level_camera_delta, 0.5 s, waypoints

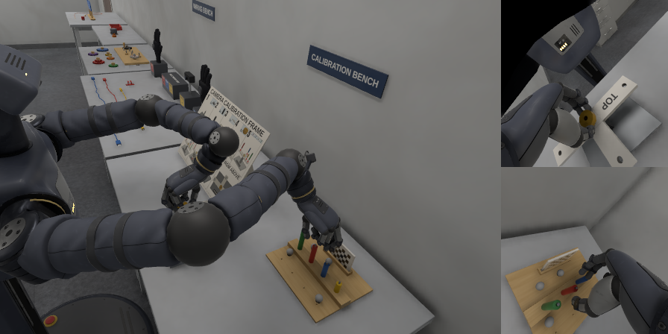R 215 576 552, 0 100 0, 86 0 -51, 40, tips 15 20 124, 24 75 126, 6 75 126, -10 40 66, -22 39 60. L -140 563 639, 0 100 -1, 96 1 27, 23, tips 14 -27 124, 24 -66 125, 6 -66 125, -10 -42 56, -22 -42 51. Base. Camera 683, 4 55 83, 100 -8 0

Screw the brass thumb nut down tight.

R500500501500500500499t500500500i500500500m500500500r500500500l500500500 L500500500501545500485t501486496i499508498m500507497r500500500l500500500 B500500500
